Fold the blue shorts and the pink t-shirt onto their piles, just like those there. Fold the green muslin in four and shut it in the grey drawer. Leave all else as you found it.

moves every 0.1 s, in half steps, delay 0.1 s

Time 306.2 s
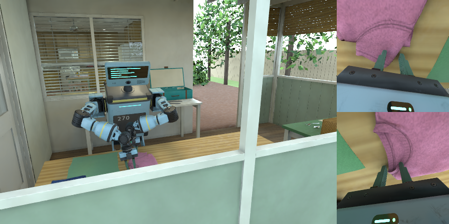C515 R436685569517598488593488534033e357603588 L431688628507600501401507491035e502612637

R497500500 L506500501500500497500
R498500501500500497495 L506500501500500497495
L506500501500500497500
R499502498502500496495 L506500501500500497494
L507500499501500494500
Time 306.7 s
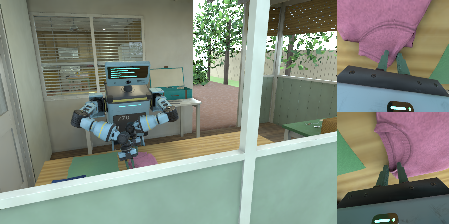C515 R436685569519597488593486534019e355604588 L433688628509600501401509491018e502611637

R497500500502500496491 L507500499501500494491
R499498498502500493491 L506500501501500494491
R499500498504500492495 L506500501499500493495
R500500500502500493495 L503500500501500494500
hold
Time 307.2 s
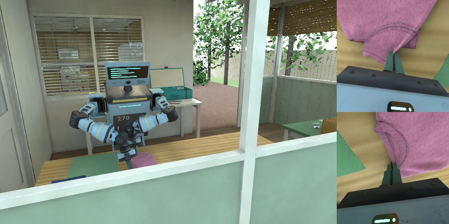C515 R436685568525596490592480534003e352605588 L434688628515599501401515491003e500610636

hold
hold
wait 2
R503492500501500502500 L503494500
R507482502500500503500 L504488502
R510472502 L504482502498498501500
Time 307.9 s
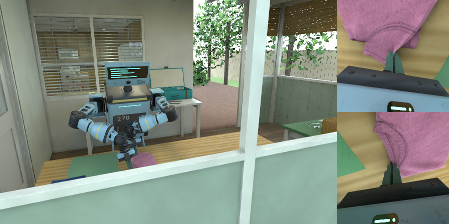C515 R436683569524597491592480534003e352604588 L435686629515599501401515491003e501610636

R511466504498500501500 L504480502e506480501
R512466505500500503500 L506478501501498502500
R515466506498500504500 L506478501501498502500
R518464506499500506500 L506480501500496503500
R522462508499500506500 L506480501498496504500
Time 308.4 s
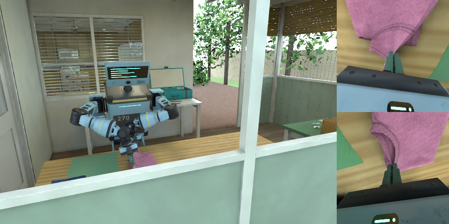C515 R440674570522597490593483534003e356598588 L436681629513599501401513489003e503606637

R525460508498500507500e534468503 L508480504499496506500
R530460512496500508500 L508480504501494507500
R534458511496500508500 L508480504499492508500
R533460512496500508500 L508482504498492510500
R529462510496500508500 L507484502498494510500
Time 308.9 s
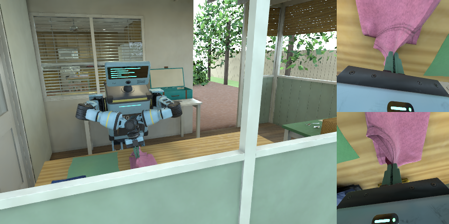C515 R448662573515598487593491534003e366591590 L438675630506600501402506483003e510603640

R529466510496500508500 L507484502499494508500
R525472508498500507500 L505488503501494507500
R518480506498500504500 L504492502499496506500
R510488502 L503496500
hold
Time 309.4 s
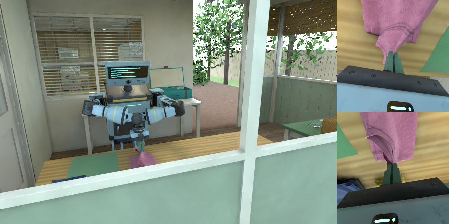C515 R454656575510598485594496534003e374587592 L440672630500600500402500479003e515603642

hold
hold
hold
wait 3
B500503500
B501509500
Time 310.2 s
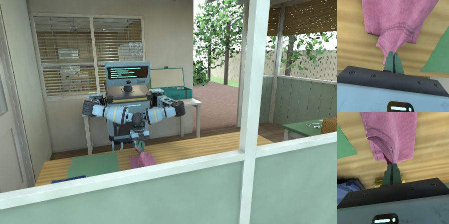C515 R454656575510598485594496534003e374587592 L440672630500600500402500479003e516603643

R501500502 B502515500
B503520501
B503524501
B504528501
B504531500
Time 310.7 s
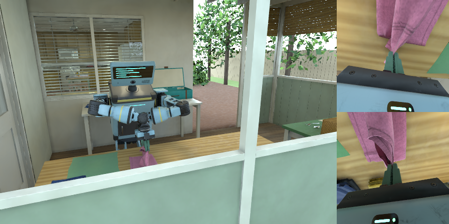C515 R466656578510598485594496535003e386587594 L452672633500600500402500479003e527603645

B504534500
B505535501
B505535501
B504534501
B504533501
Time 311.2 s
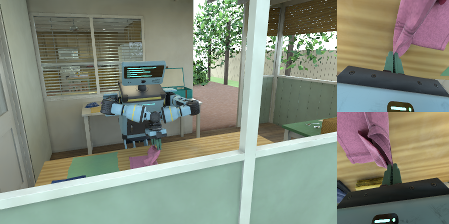C515 R485656582510598485594496535003e405587599 L471672637500600500402500479003e546603650

L498498501 B504531501
B504528501
B503523500
B503518500
L497500500 B502513500
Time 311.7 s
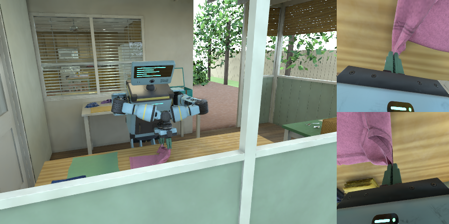C515 R500656586510598485594496535003e419587602 L485672640500600500402500479003e560603653

B501507501
hold
hold
hold
hold
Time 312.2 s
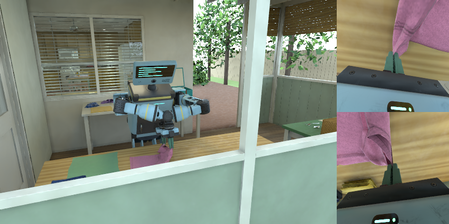C515 R501656586510598485594496535003e421587602 L486672641500600500402500478003e562603653

hold
hold
hold
Re496522495
Re494540492
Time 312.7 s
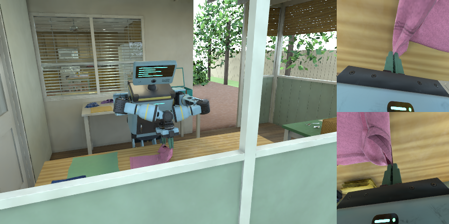C515 R501656586510598485593496535003e421589601 L487672641500600500402500478003e562603653

R502500499e494548492
Re493546495
Re495548497
Re499548498
R504506502498500501500e506538501 L501504502501498502500
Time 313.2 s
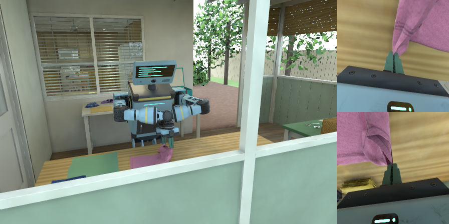C515 R501656586510598485594496535003e419602600 L487672641500600500402500478003e562603653

R513506503496502501500e514516504 L504504502500496503500
R521512503495502504500 L508506506498494504500
R525516505494502505500 L509508508498492507500
R528522506494504505500 L509510508496490508500
R531522506494504505500 L509510508496490508500
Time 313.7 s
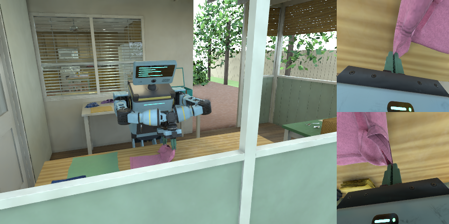C515 R507660587506598481594501533003e427605602 L489674642495600498404495472003e567605656

R531524506492504506500 L510512510499490508500
R529524507492504506500 L512514508499490508500
R529522507494504505500 L511512507498490507500
R527522504495502504500 L509512508498492507500
R522524505495502504500 L506512508498492507500
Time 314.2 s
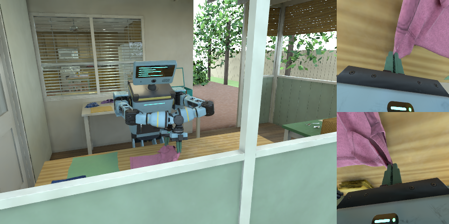C515 R515666589500597475595508530003e438607607 L492677644488599496408487464003e573609662

R519526505497502505500 L506512508498492507500
R519526505497502505500 L507512505497494505500
R519528505495502504500 L507514505497494505500
R519530505497502503500 L505514506497494505500
R518530503497502503500 L505514506497496505500
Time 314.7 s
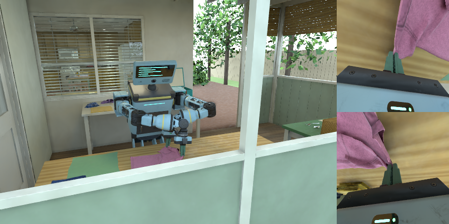C515 R520674590495596472595513527003e447611613 L493681646483598492411481458003e577613666

R517530502497502503500 L505514506498496507500
R515528503497502503500 L505514506498494507500
R514526504497502503500 L505512506498496504500
R513524503497502503500 L504510505498496504500
R511520501 L503508503498496504500
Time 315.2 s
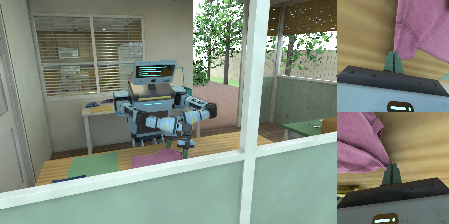C515 R524682591492595470595516525003e454615618 L495685647479597489414476455003e581616670

R510516502498502501500 L503508503
R506510501 L501504502498500501500
L501502502
hold
hold
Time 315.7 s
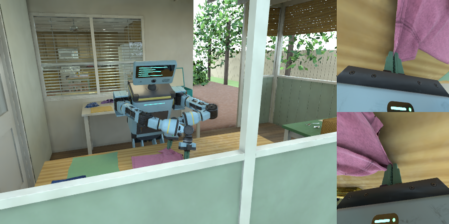C515 R526684591491595469596517524003e456617621 L495686648477597488415474455003e582617672

hold
hold
hold
R503500500
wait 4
R503500500500500497506 L501500502502500496510
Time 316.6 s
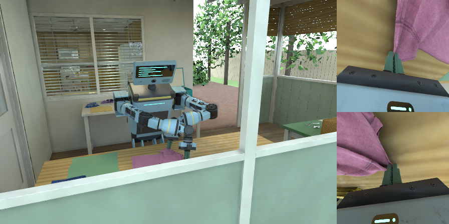C515 R526684591491595469596517524003e457617621 L495686648477597488415474455003e582617672

R506500501502500493513 L505500503505500491513e488488482
R508502501504500489500 L508502504507498486500
R510502502504500486507 L508502504509498485508
R510500502503500485500 L508500504510500484500
R510500502503500485506 L508500504509502482508
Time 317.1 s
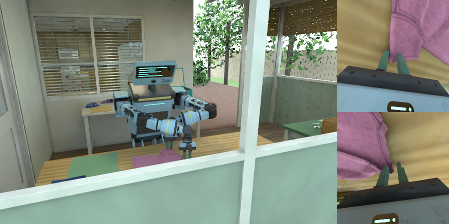C515 R528684591501596472597506524023e453617618 L497686649489599495413488453024e577615666

R507500502504500486500 L508500504509500482500
R507500502506500485507 L509500505510500481508
R507502502504500486500 L509500505509500482500
R508502504503500487500 L508498504507500486500
R510500502502500490500 L509498505504500492500
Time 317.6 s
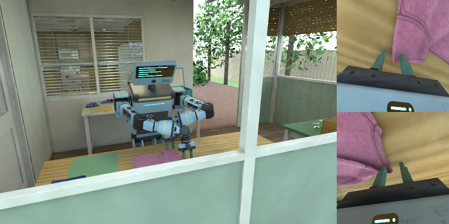C515 R530684592514596475597492524036e447619614 L499686650505600503412506453040e571613660

R510500502 L509500505502500496500
R513500503500500497500 L514502507
R517500504500500497500 L515502509502500499500e511492507
R517500504 L515500509
R515500503500500497500 L515500509502500499503
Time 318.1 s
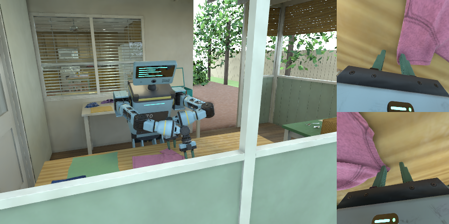C515 R534684593517596476596489524036e449619616 L503686652508600504412509453040e573611662

R513500503 L514500507
R511498501502500499503 L511498504
R508492501 L510492502
R504484502499502498500 L507484502500502500500
R503476500499504498500 L506476501500506500500
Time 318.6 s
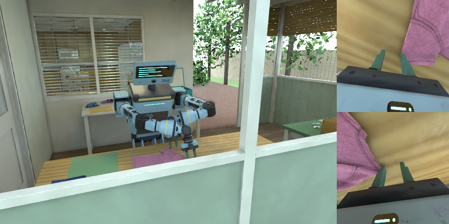C515 R537683594518595476596487524039e451619617 L506684653508600504412509454043e576610664

R502472499500504497500 L503472500500506500503
R500474500500504497500 L503474500500508500500
R497478500502506499500 L502478499500510500500
R496482498503510497500 L499482498498512501500
R492484499506512495500 L497484497498516501500
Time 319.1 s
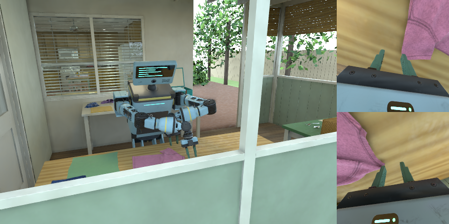C515 R536676593519595476597485518039e450616615 L506678653508600503408508462046e577606665

R486484499509516495500 L495484494498520501500
R482484497509518495500 L492484494498524501500
R480486498509520495500 L489486493497526503500e500484497
R477488498512524495500 L489486493497528505500e496482498
R475488497513526494500 L488486492497532505500
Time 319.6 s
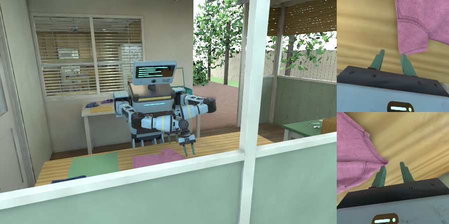C515 R532672593520596481598479498039e444615611 L504673652505600499401505484046e576602664

R473488496515526493500 L488486492497534503500
R471486496515528493500 L487486490497536503500
R469488497515528493500 L485488491495536504503
R469488497515530493500 L485488491495536504500
R471488496515530493500e461514488 L487488490495538504500
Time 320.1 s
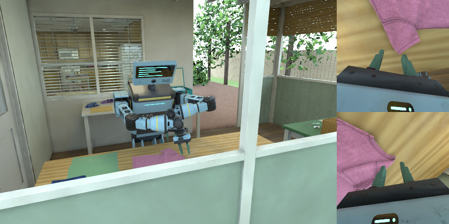C515 R523668592523597489592475469039e434616606 L500670649501600494402502518049e575599663

R469488494514528491500 L487488490495538504500
R469490494514528491500 L485490491495536504500
R471490496515528493500 L486492493497534503500
R473492496515526493500 L488492492497532503500
R476492496512524493500 L488490492497530503500
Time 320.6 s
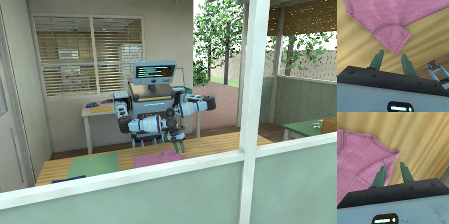C515 R515665590528596495577474442039e424619603 L497667647495599491413500550049e575598663

R476494496512522493500 L489492493497528503500e496488498
R479494497511520494500 L491494495497524503500
R482494497509518495500 L491494495497522503500
R486494499507514496500 L493494495498518501500
R487496497506510498500 L496496498498514501500
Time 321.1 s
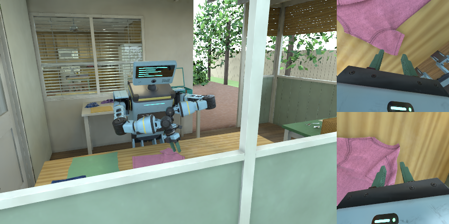C515 R510664590533594498564476427039e416621602 L494665645491599490427500568049e574596663

L497498500
hold
R500500500500500500500
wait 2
R491504505501494502500
R481510508501488504500
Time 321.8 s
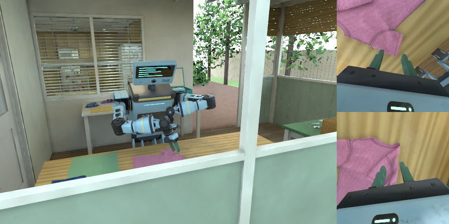C515 R509663590533594499563477426039e415622602 L494665645490599490429500570049e575596663

R472514510501482507500
R467516514500478510503
R463520518502474512500
R460522517502472512500
R457522517502472512500
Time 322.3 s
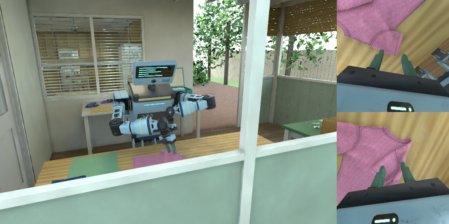C515 R500668593525597506578483440042e410623601 L494665645490599490429500570049e575596663

R456522516500472513500
R457524517500472513500
R461524516502474512500
R466522512503476510500
R470522511502480509500
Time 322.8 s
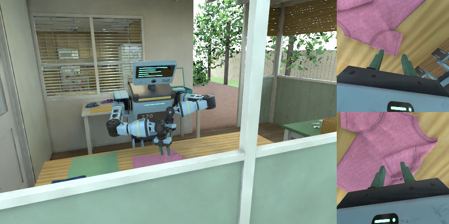C515 R489674598512599511592493462042e406624601 L494665645490599490429500570049e575596663

R479522509501486507500
R487520506501492504500
R494520502
R499520498
R500520500
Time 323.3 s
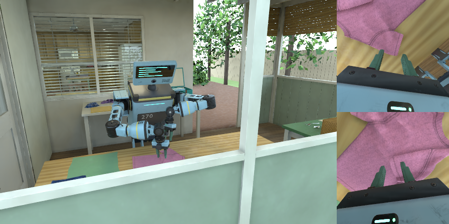C515 R485680599507599513596498471042e405626602 L494665645490599490429500570049e575596663

R500518500
R500518500
R500518500
R500514500
R500510500
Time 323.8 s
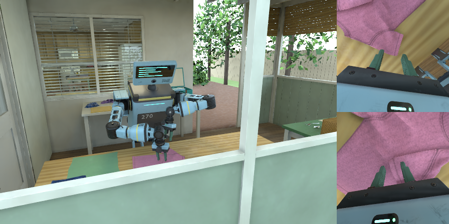C515 R484685599507599513596498471042e405628602 L494665645490599490429500570049e575596663

R500506500
hold
hold
R503500500500500500495
R504502499500500500491
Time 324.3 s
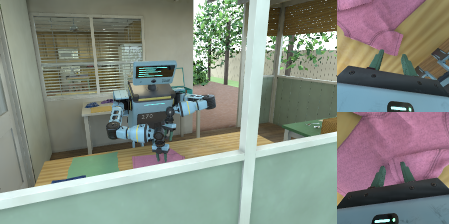C515 R485686599507599513596498471040e405629603 L494665645490599490429500570049e575596663

R506502498
R506500498500500500495
R507500499
R504500499499500498495
R504500499
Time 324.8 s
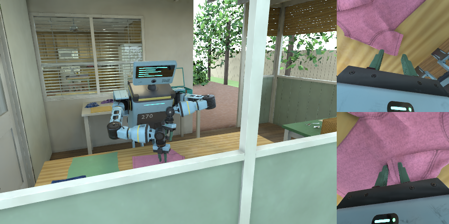C515 R486686599507599513596497471023e406629603 L494665645490599490429500570049e575596663

R506500498500500500495
R506500498
R504500499499500498491
R506500498497500497491
R506500498500500497495
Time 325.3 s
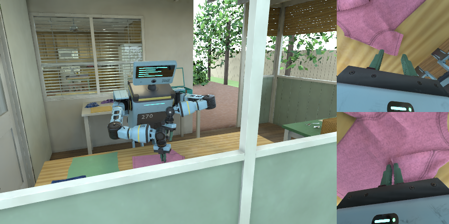C515 R488686598508599512596496471008e407629603 L494665645490599490429500570049e575596663

hold
hold
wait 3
R503494497
R507490496500502500500
R510486497
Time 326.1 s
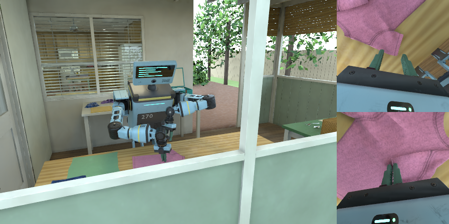C515 R489685598509599512595495470004e408628603 L494665645490599490429500570049e575596663

R511482494500504500500
R512480493499506498500
R512478493499506498500
R514478491500506500500
R514478489500506500500
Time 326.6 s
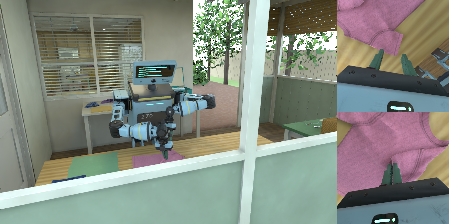C515 R492680596510599512594494466004e411626602 L494665645490599490429500570049e575596663

R516478485499508498500
R518474480497512497500
R519470479497516497500
R521470475498518494500
R522470474498520494500
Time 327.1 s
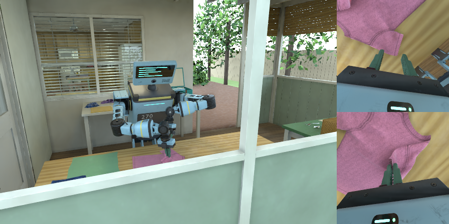C515 R497672591514599509589491454004e414622602 L494665645490599490429500570049e575596663

R523470471496522495500
R522472469496522495500
R522476469495524494500
R522480469495524494500
R519484469495524494500
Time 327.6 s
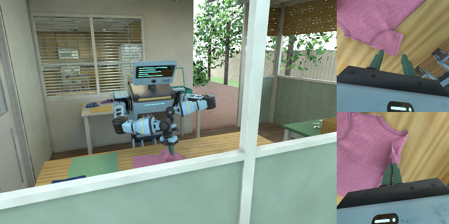C515 R503665582521598501576485437004e418619602 L494665645490599490429500570049e575596663

R516494469496526495500
R514500470496526495500
R514504470493530495500
R513506469491534495500
R512508467492534496500
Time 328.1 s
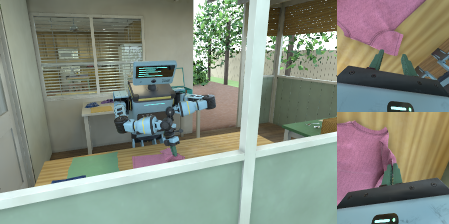C515 R507665574524597489555478419004e421618602 L494665645490599490429500570049e575596663

R512510467492534496500
R513510469492534496500e517496504
R511510473493530495500e513496503
R508506478493524495500
R506506485495518497500
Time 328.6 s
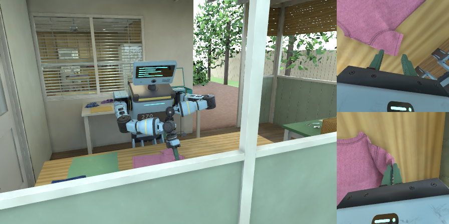C515 R510668566523595476529470409004e425618603 L494665645490599490429500570049e575596663

R502502490497510500500
hold
hold
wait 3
R498498507
R499496514500496500500
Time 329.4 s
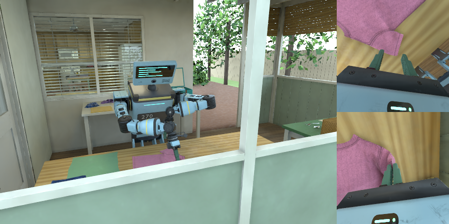C515 R511668565522594474525469408004e425618603 L494665645490599490429500570049e575596663

R495494519500494500500
R495492522500494500500
R496492527500492500500
R496492529500490500500
R496494529500490500500
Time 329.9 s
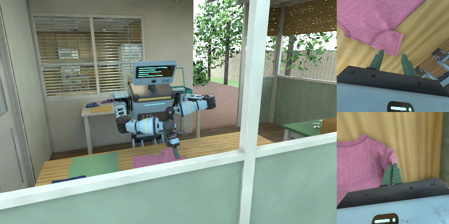C515 R509666571523594475531469410004e421618602 L494665645490599490429500570049e575596663

R494496531500490500500
R493502532500490500500
R493506532500488500500
R494512533500486500500
R492516535499486498500
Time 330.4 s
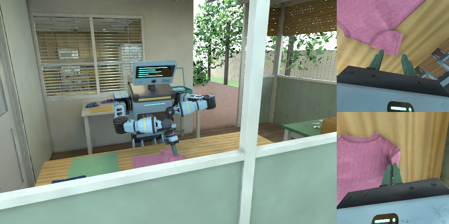C515 R508666580526594477540468414004e417620602 L494665645490599490429500570049e575596663

R492520538499484498500
R492520538499484498500
R491524536499484498500
R492524535499484498500
R492526535499486498500
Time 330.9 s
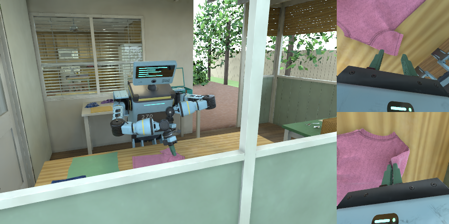C515 R506672590530593480552466421004e412624602 L494665645490599490429500570049e575596663

R491532536497486497500
R489536534497486497500
R489538534497486500500e484514506
R493532526496488498500e488510505
R495524522499490498500
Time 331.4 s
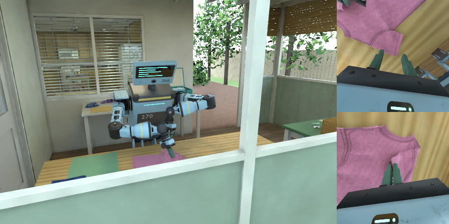C515 R503681599534592482561463430004e407629603 L494665645490599490429500570049e575596663

R496516514
hold
hold
hold
R498500504501500502500
R495502509505500506510
